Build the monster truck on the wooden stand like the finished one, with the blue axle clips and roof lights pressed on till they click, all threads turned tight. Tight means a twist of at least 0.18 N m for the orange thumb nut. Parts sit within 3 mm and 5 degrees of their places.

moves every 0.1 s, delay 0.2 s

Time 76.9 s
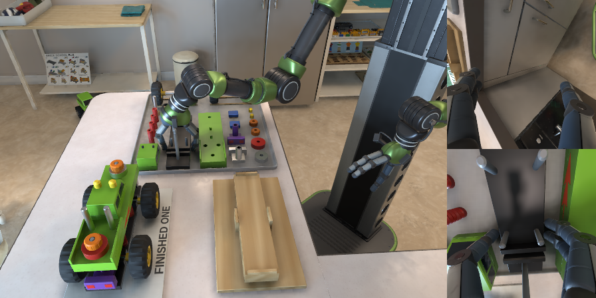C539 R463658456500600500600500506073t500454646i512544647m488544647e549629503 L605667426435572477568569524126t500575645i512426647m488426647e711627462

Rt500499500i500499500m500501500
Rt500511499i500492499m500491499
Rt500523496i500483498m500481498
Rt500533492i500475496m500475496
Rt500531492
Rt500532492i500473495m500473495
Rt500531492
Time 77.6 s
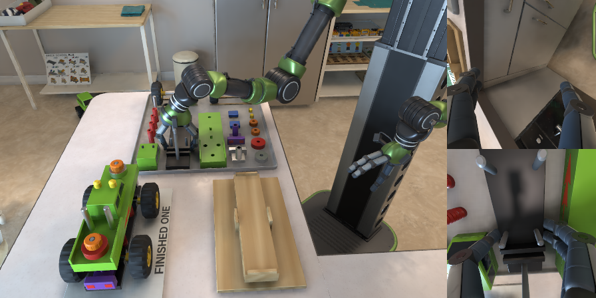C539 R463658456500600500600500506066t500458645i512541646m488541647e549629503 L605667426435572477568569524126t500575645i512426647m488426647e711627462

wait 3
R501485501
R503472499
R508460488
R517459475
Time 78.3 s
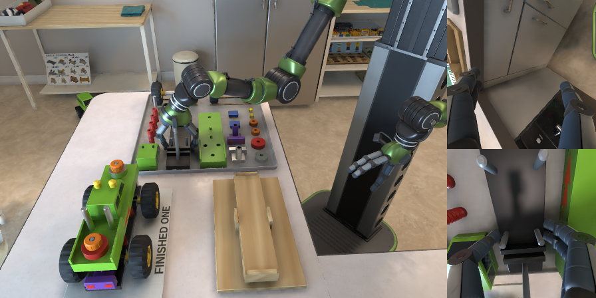C539 R463658456500600500600500506066t500459645i512541647m488541647e549629502 L605667426435572477568569524126t500575645i512426647m488426647e711627462

R525468461
R531481452
R535492447
R536496445
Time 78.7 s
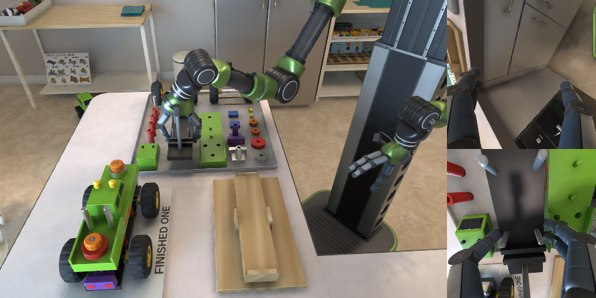C539 R468644449500600499600500506066t500459645i512541647m488541647e547626497 L605667426435572477568569524126t500575645i512426647m488426647e711627462

R536497445
R536497445
R535496445
R535496445
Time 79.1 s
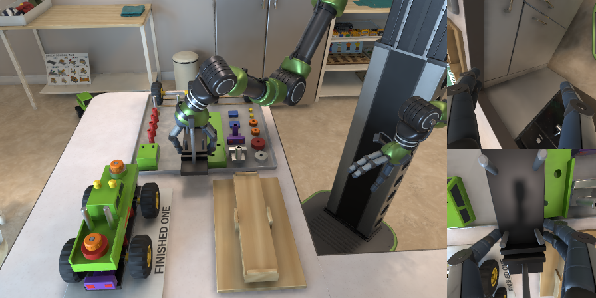C539 R480643429500600500600500506066t500459645i512541647m488541647e551624488 L605667426435572477568569524126t500575645i512426647m488426647e711627462

R535496446
R536496446
R536496446500500499500
R535496446
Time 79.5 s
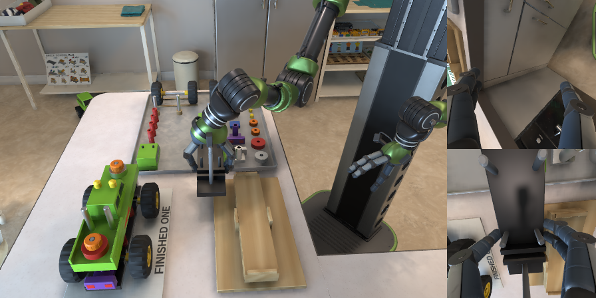C539 R492642410500600500600500506066t500459645i512541647m488541647e555618477 L605667426435572477568569524126t500575645i512426647m488426647e711627462

R535496446
R535497446
R535496446
R534497449
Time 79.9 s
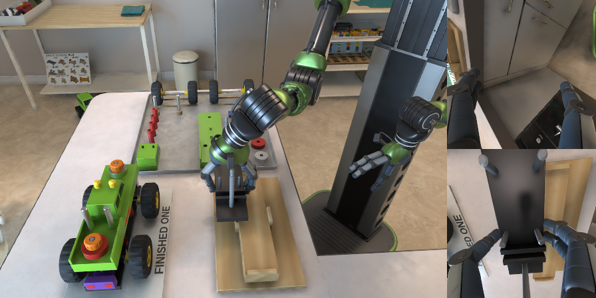C539 R505641390501600500600499506066t500459645i512541647m488541647e559610465 L605667426435572477568569524126t500575645i512426647m488426647e711627462

R527503460
R518510474
R509510488
R503505496
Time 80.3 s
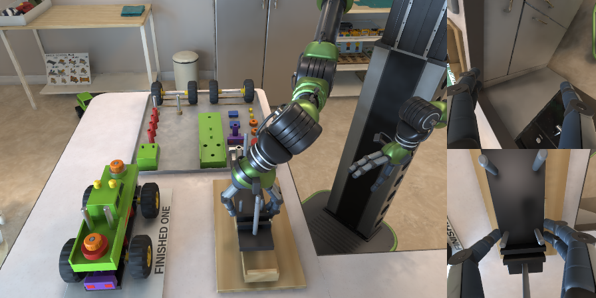C539 R516641372501600500600499506066t500459645i512541647m488541647e563597454 L605667425434572477568569524126t500575645i512426647m488426647e711627462

hold
hold
R501498502
hold
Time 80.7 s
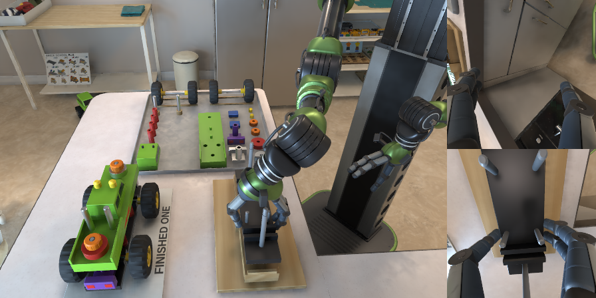C539 R519644368501600500600499506066t500459645i512541647m488541647e564593451 L605667426435572477568569524126t500575645i512426647m488426647e711627462

hold
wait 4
R499499503
hold
hold
